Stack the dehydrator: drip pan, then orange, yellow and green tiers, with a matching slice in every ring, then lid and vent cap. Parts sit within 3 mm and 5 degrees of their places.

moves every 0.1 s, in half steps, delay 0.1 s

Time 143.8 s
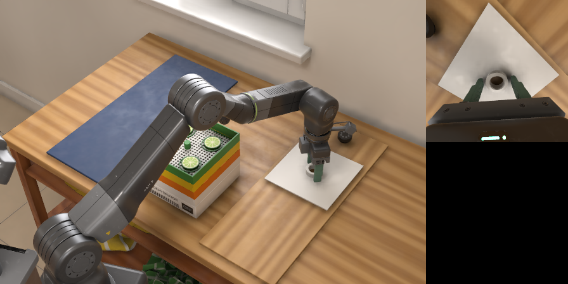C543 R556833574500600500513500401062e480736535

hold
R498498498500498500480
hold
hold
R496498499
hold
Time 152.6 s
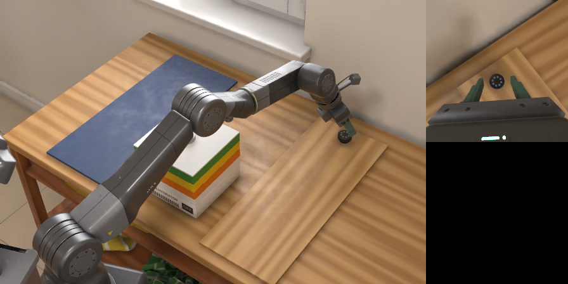C543 R583825608544588518539500408060e481753547

R496512501
hold
hold
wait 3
R496496497
hold
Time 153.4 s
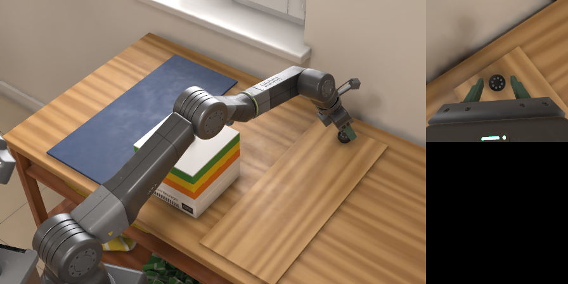C543 R583826608544588519539500408060e481754548

R496496499
hold
hold
R498502500
R498508500
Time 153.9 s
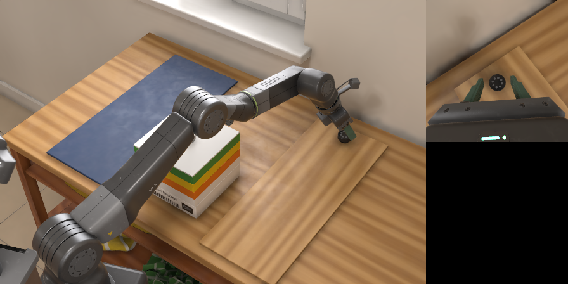C543 R583826608544588519539500408060e481754548

R498512500
R498512500
R498514498
R496516497
hold
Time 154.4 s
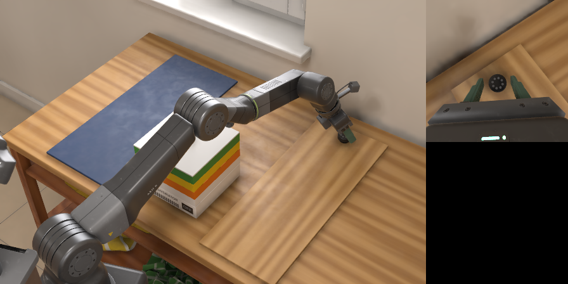C543 R583830608544588519539500408060e482756548

R498500500
hold
hold
R496498497500500498476
hold
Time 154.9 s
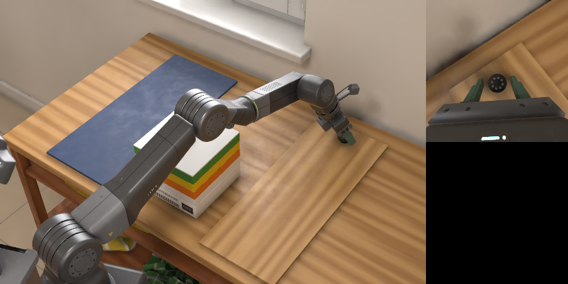C543 R583831608545588519539500408060e482756548

hold
R498498500
hold
hold
R496494499
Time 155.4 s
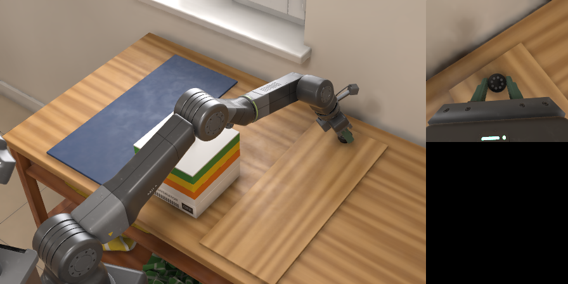C543 R583831608545587519539500408040e482756548

R493480496500500500495
R485462495
R458446486
R431440476
R416438471
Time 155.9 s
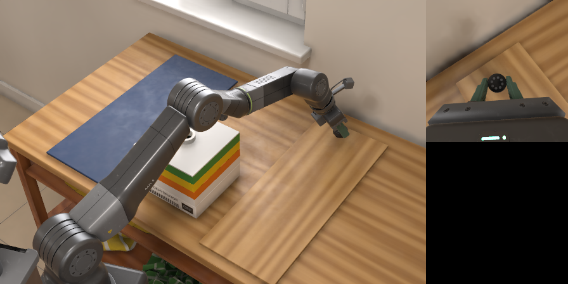C543 R575821605545587519539500408040e475740545

R410444470
R410446472
R412446470
R410446470
R410446470
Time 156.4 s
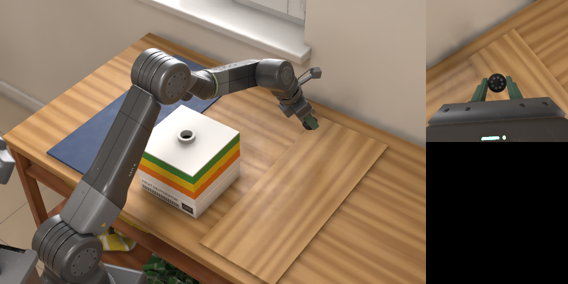C543 R551806598545587519539500408040e458715536

R410446470
R412446470
R410446470
R410446470
R408450470
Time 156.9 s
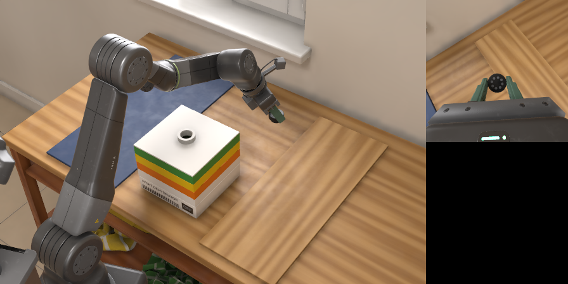C543 R526792590545587519539500408040e440698523

R408454470
R406460469
R402470468500502502500
R400482468
R399492466
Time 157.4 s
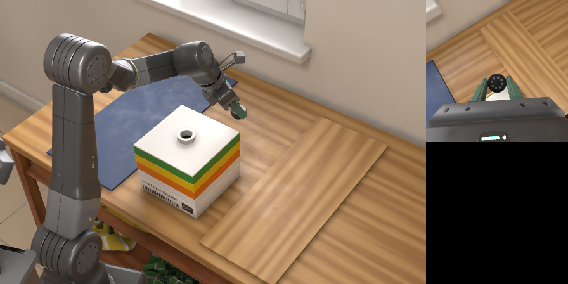C543 R500783582545587518538500408040e423688508

R399496466
R399498466
R404504469
R416508473
R445516481
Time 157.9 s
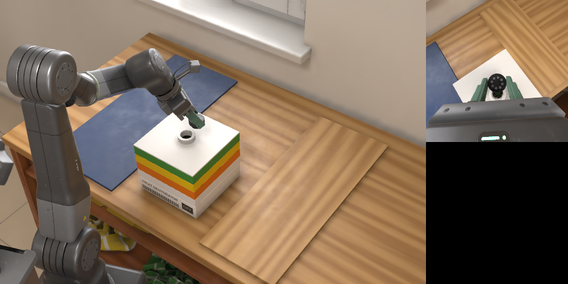C543 R474783573545587519538500408040e412683494

R473522491
R492518498
R498506500
hold
hold
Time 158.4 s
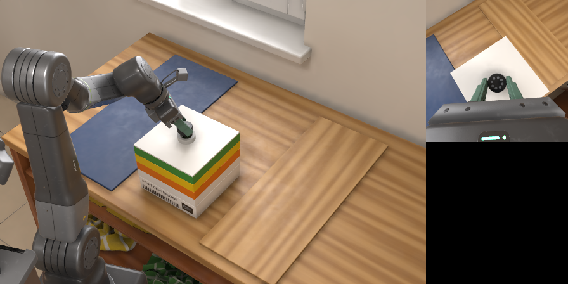C543 R470787572545588518538500408040e411683494

hold
hold
R502500500
R502502500
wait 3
R500502500500498498500
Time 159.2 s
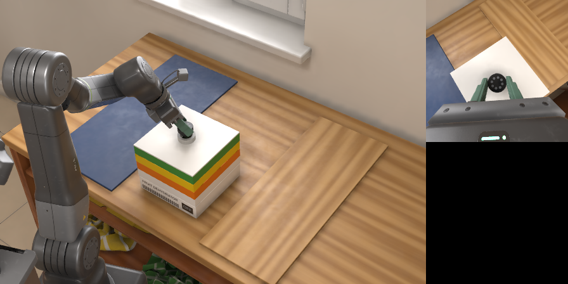C543 R471787572545587518538500408040e411683494

R500504500
R500508498
R500510498
R500512500
R500510500
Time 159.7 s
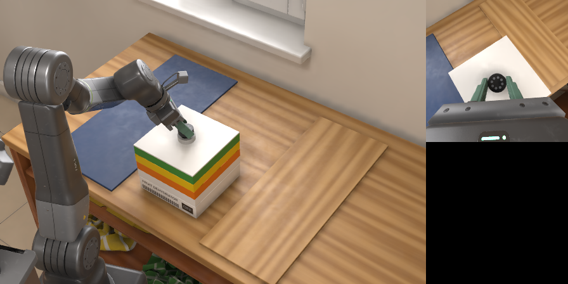C543 R471790572545587519539499408040e412684496

R498510498
R498508498
hold
R500502500
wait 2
R500500500500500500523
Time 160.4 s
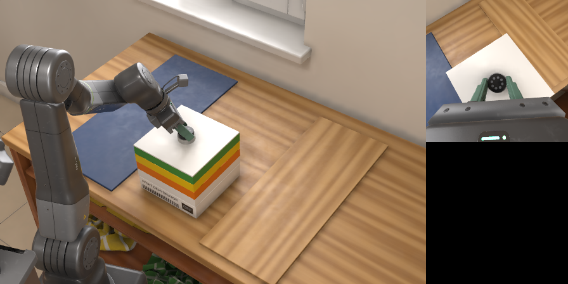C543 R471791572545587519539500408040e412684497

hold
hold
hold
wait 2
R498490498
R498470498
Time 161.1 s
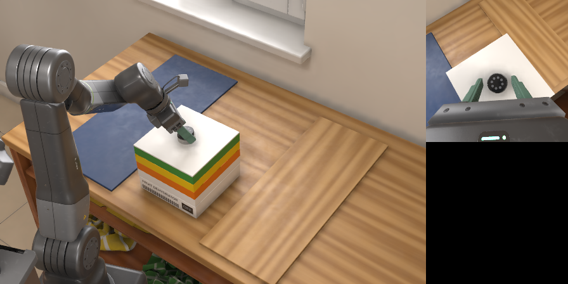C543 R471791572545587519539499408063e412684496

R494446491
R484422478
R473416462
R463424450
R464442454
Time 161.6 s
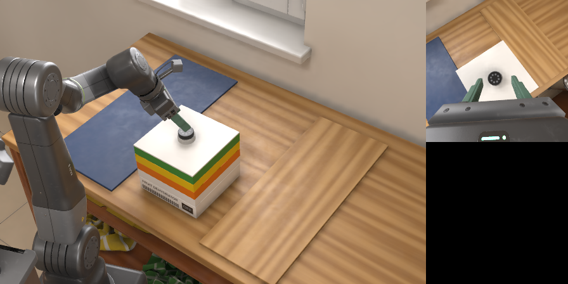C543 R467774566545587519539500408063e407682477

R476462467
R487480483
R495494495
hold
R500500500
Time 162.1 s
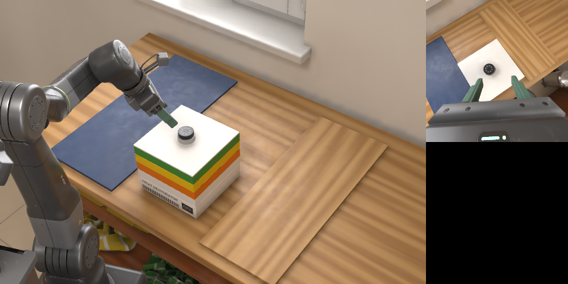C543 R462766560545587519539500408063e405683469

hold
hold
hold
hold
hold
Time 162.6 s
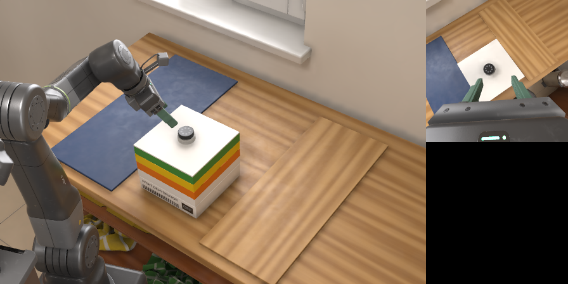C543 R462766560545587519539500408063e405683469

hold
hold
hold
hold
hold
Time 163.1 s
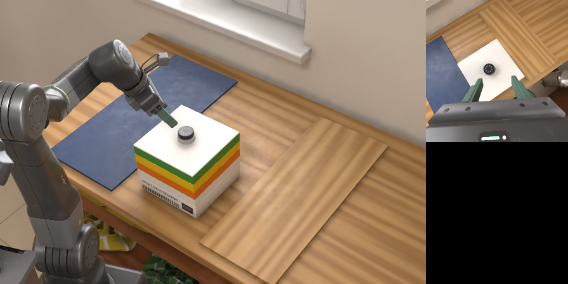C543 R462766560545587519539500408063e405683469

done
